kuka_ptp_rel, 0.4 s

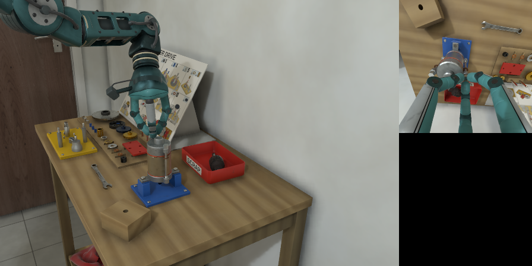R joints -14 43 43 -31 -107 -51, 569 64 157, 8 1 -100, 45 89 5, 7, tips 0 -12 152, 11 6 152, -10 6 152. Torso joints 839. Base. Camera 187 -659 494, 54 75 -39, 81 -58 2

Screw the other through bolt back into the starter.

PTP_REL {A1 -1.37, A2 -12.12, A3 21.29, A4 -6.34, A5 21.12, A6 -44.52}
GRIP(13.4)
SET_thumb({thumb_x 0.0, thumb_y -3.8, thumb_z 0.7})
SET_index({index_x 2.1, index_y 0.6, index_z 0.1})
SET_middle({middle_x -2.8, middle_y 0.4, middle_z -0.1})
